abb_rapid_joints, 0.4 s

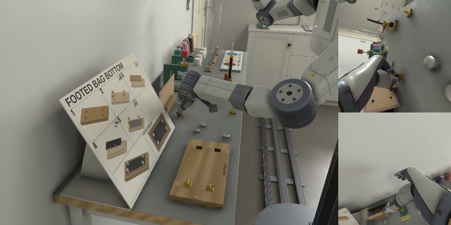R joints 39 64 4 116 -113 84 -91, 544 -362 459, 49 66 -57, 75 -65 -11, 96, tips 15 -12 123, 21 106 124, 4 106 125, -13 107 122, -28 104 102. L joints 47 23 -62 74 92 -50 -102, 588 -9 26, 47 -31 -83, 44 89 -9, 0, tips 15 -36 125, 17 -52 126, 6 -43 72, -10 -41 64, -22 -39 58. Torso joints 782. Base. Camera 576 1036 515, 5 -90 -43, -100 -6 2
T_ROB_R: MoveAbsJ [39.0,63.7,3.6,116.5,-112.9,83.8,-90.9], vmax, fine, tool0;
T_ROB_R: g_MoveTo 96.0;
T_ROB_R: Set_thumb [14.9,-12.0,123.1];
T_ROB_R: Set_index [21.1,105.6,124.2];
T_ROB_R: Set_middle [3.9,106.3,125.3];
T_ROB_R: Set_ring [-12.6,106.7,121.6];
T_ROB_R: Set_little [-28.1,104.4,102.2];
T_ROB_L: MoveAbsJ [46.8,23.3,-61.7,74.4,92.4,-49.7,-101.6], vmax, fine, tool0;
T_ROB_L: g_MoveTo 0.0;
T_ROB_L: Set_thumb [15.1,-36.3,125.1];
T_ROB_L: Set_index [16.5,-51.8,125.7];
T_ROB_L: Set_middle [6.4,-43.4,72.0];
T_ROB_L: Set_ring [-9.7,-40.9,63.7];
T_ROB_L: Set_little [-21.5,-39.1,57.5];
Set_torso [781.6];
Set_base [0.0,0.0,0.0];

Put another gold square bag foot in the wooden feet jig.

T_ROB_R: MoveAbsJ [39.2,63.7,3.5,116.5,-113.0,83.9,-90.8], vmax, fine, tool0;
T_ROB_L: MoveAbsJ [47.4,32.2,-60.9,85.2,92.6,-49.9,-95.0], vmax, fine, tool0;
T_ROB_L: Set_thumb [14.9,-40.5,124.6];
T_ROB_L: Set_index [17.1,-49.7,125.3];
T_ROB_L: Set_middle [6.4,-43.4,72.4];
T_ROB_L: Set_ring [-9.7,-40.5,64.1];
T_ROB_L: Set_little [-21.3,-39.1,57.4];
